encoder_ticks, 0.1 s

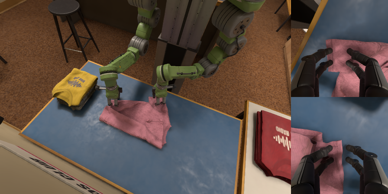R joints 3 -33 62 77 129 136 -76, 404 -218 837, -1 0 -100, -93 -37 1, 33, tips 19 -25 147, 18 25 146, -18 24 147, -18 -24 146. L joints -41 -36 47 100 123 144 19, 282 20 836, 0 0 -100, 82 57 0, 35, tips 18 26 147, 18 -26 146, -18 -26 147, -18 26 147. Torso joints 720. Base. Camera 763 94 1615, -51 -17 -85, -40 91 6
2086,1676,2754,2927,3511,3597,1178,33,19,-25,147,18,25,146,-18,24,147,-18,-24,146,1578,1643,2581,3184,3449,3687,2265,35,18,26,147,18,-26,146,-18,-26,147,-18,26,147,720,0,0,2048

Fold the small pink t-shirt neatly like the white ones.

2086,1676,2754,2926,3510,3597,1178,27,19,-21,146,18,20,145,-18,18,146,-18,-19,145,1579,1644,2578,3183,3451,3685,2267,30,18,22,146,18,-21,145,-18,-21,146,-18,20,146,720,0,0,2048
